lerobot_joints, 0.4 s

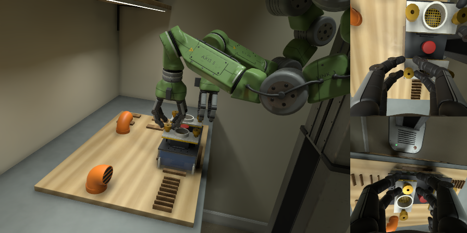R joints -24 -57 73 95 135 140 54, 289 -63 158, -3 15 -99, -15 98 15, 32, tips 18 -24 147, 18 24 147, -18 24 146, -18 -24 147. L joints -20 -38 83 64 56 -133 73, 402 46 159, 1 -13 -99, -100 -2 0, 15, tips 19 16 147, 18 -15 147, -18 -18 148, -18 19 148. Torso joints 838. Base. Camera 277 735 473, 14 -91 -39, -98 -19 10
{"right_j1.pos": -24.3, "right_j2.pos": -56.9, "right_j3.pos": 72.8, "right_j4.pos": 95.2, "right_j5.pos": 135.0, "right_j6.pos": 140.2, "right_j7.pos": 54.3, "right_grip.pos": 26, "right_thumb_x.pos": 18.4, "right_thumb_y.pos": -24.1, "right_thumb_z.pos": 146.5, "right_index_x.pos": 18.4, "right_index_y.pos": 24.3, "right_index_z.pos": 146.5, "right_middle_x.pos": -18.4, "right_middle_y.pos": 23.7, "right_middle_z.pos": 146.1, "right_ring_x.pos": -18.4, "right_ring_y.pos": -23.8, "right_ring_z.pos": 146.6, "left_j1.pos": -20.5, "left_j2.pos": -38.1, "left_j3.pos": 82.9, "left_j4.pos": 63.5, "left_j5.pos": 56.2, "left_j6.pos": -133.2, "left_j7.pos": 72.8, "left_grip.pos": 12, "left_thumb_x.pos": 18.6, "left_thumb_y.pos": 15.5, "left_thumb_z.pos": 146.7, "left_index_x.pos": 18.4, "left_index_y.pos": -15.1, "left_index_z.pos": 146.7, "left_middle_x.pos": -18.4, "left_middle_y.pos": -17.8, "left_middle_z.pos": 147.6, "left_ring_x.pos": -18.4, "left_ring_y.pos": 19.5, "left_ring_z.pos": 147.7, "t1.pos": 837.8, "forward.pos": 0.0, "left.pos": 0.0, "turn_left.pos": 0.0}

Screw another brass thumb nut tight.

{"right_j1.pos": -25.5, "right_j2.pos": -58.4, "right_j3.pos": 75.7, "right_j4.pos": 93.9, "right_j5.pos": 130.4, "right_j6.pos": 140.0, "right_j7.pos": 5.0, "right_grip.pos": 26, "right_thumb_x.pos": 18.4, "right_thumb_y.pos": -24.2, "right_thumb_z.pos": 146.5, "right_index_x.pos": 18.4, "right_index_y.pos": 24.4, "right_index_z.pos": 146.5, "right_middle_x.pos": -18.4, "right_middle_y.pos": 24.0, "right_middle_z.pos": 146.2, "right_ring_x.pos": -18.4, "right_ring_y.pos": -23.3, "right_ring_z.pos": 146.0, "left_j1.pos": -19.6, "left_j2.pos": -32.1, "left_j3.pos": 80.5, "left_j4.pos": 60.6, "left_j5.pos": 70.1, "left_j6.pos": -150.0, "left_j7.pos": 33.7, "left_grip.pos": 12, "left_thumb_x.pos": 18.5, "left_thumb_y.pos": 15.6, "left_thumb_z.pos": 146.8, "left_index_x.pos": 18.4, "left_index_y.pos": -15.5, "left_index_z.pos": 146.8, "left_middle_x.pos": -18.4, "left_middle_y.pos": -12.9, "left_middle_z.pos": 145.6, "left_ring_x.pos": -18.4, "left_ring_y.pos": 11.3, "left_ring_z.pos": 145.7, "t1.pos": 834.4, "forward.pos": 0.1, "left.pos": 0.0, "turn_left.pos": 0.0}
